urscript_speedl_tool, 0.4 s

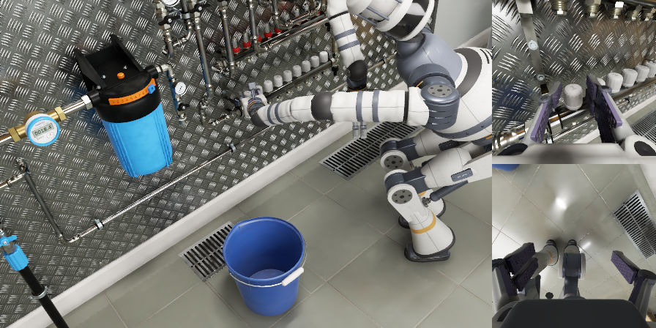R 286 1011 1371, 6 100 0, 11 0 99, 120. L -98 906 1499, -20 18 96, 98 0 20, 42. Camera 1498, -7 64 77, 99 12 0

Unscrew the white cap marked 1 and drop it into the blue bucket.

speedl(in_tool([0.000, 0.000, 0.000, 0.00, 0.00, 0.00]), a=5) # right
rq_move(0) # right
speedl(in_tool([0.000, -0.002, -0.001, 0.00, 0.00, 0.00]), a=5) # left
rq_move(207) # left
